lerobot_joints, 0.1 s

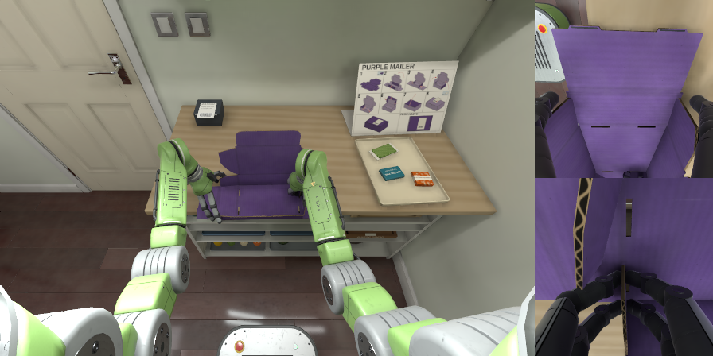R joints -10 11 19 76 144 105 64, 606 -117 24, 32 1 -95, -4 100 0, 0, tips 18 -6 147, 18 7 146, -18 8 147, -18 -6 145. L joints 7 10 33 59 155 128 -47, 561 174 36, 4 -34 -94, 100 4 3, 126, tips 19 79 144, 18 -78 144, -18 -100 130, -18 86 139. Torso joints 739. Base. Head 0 53. Camera 103 1 758, 60 0 -80, 0 -100 0
{"right_j1.pos": -9.8, "right_j2.pos": 11.3, "right_j3.pos": 18.9, "right_j4.pos": 75.6, "right_j5.pos": 144.2, "right_j6.pos": 105.5, "right_j7.pos": 64.0, "right_grip.pos": 0, "right_thumb_x.pos": 18.1, "right_thumb_y.pos": -6.3, "right_thumb_z.pos": 146.6, "right_index_x.pos": 18.4, "right_index_y.pos": 7.4, "right_index_z.pos": 146.5, "right_middle_x.pos": -18.4, "right_middle_y.pos": 8.0, "right_middle_z.pos": 146.5, "right_ring_x.pos": -18.4, "right_ring_y.pos": -5.8, "right_ring_z.pos": 145.2, "left_j1.pos": 7.4, "left_j2.pos": 10.1, "left_j3.pos": 33.0, "left_j4.pos": 59.4, "left_j5.pos": 154.8, "left_j6.pos": 127.8, "left_j7.pos": -46.9, "left_grip.pos": 100, "left_thumb_x.pos": 18.6, "left_thumb_y.pos": 78.6, "left_thumb_z.pos": 143.6, "left_index_x.pos": 18.4, "left_index_y.pos": -78.1, "left_index_z.pos": 143.9, "left_middle_x.pos": -18.4, "left_middle_y.pos": -100.0, "left_middle_z.pos": 130.1, "left_ring_x.pos": -18.4, "left_ring_y.pos": 85.7, "left_ring_z.pos": 139.0, "t1.pos": 738.7, "forward.pos": 0.0, "left.pos": 0.0, "turn_left.pos": 0.0, "pan.pos": 0.1, "tilt.pos": 52.9}

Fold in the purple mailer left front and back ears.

{"right_j1.pos": -9.8, "right_j2.pos": 11.9, "right_j3.pos": 17.6, "right_j4.pos": 74.3, "right_j5.pos": 145.3, "right_j6.pos": 103.8, "right_j7.pos": 65.0, "right_grip.pos": 0, "right_thumb_x.pos": 18.3, "right_thumb_y.pos": 4.4, "right_thumb_z.pos": 142.0, "right_index_x.pos": 18.4, "right_index_y.pos": -6.0, "right_index_z.pos": 140.6, "right_middle_x.pos": -18.4, "right_middle_y.pos": -6.2, "right_middle_z.pos": 140.6, "right_ring_x.pos": -18.4, "right_ring_y.pos": 4.2, "right_ring_z.pos": 140.7, "left_j1.pos": 7.3, "left_j2.pos": 10.4, "left_j3.pos": 33.1, "left_j4.pos": 59.3, "left_j5.pos": 154.9, "left_j6.pos": 127.8, "left_j7.pos": -47.0, "left_grip.pos": 100, "left_thumb_x.pos": 18.6, "left_thumb_y.pos": 77.3, "left_thumb_z.pos": 143.5, "left_index_x.pos": 18.4, "left_index_y.pos": -72.6, "left_index_z.pos": 146.0, "left_middle_x.pos": -18.4, "left_middle_y.pos": -93.9, "left_middle_z.pos": 134.5, "left_ring_x.pos": -18.4, "left_ring_y.pos": 75.2, "left_ring_z.pos": 144.1, "t1.pos": 737.9, "forward.pos": 0.0, "left.pos": 0.1, "turn_left.pos": 0.0, "pan.pos": 0.1, "tilt.pos": 52.9}
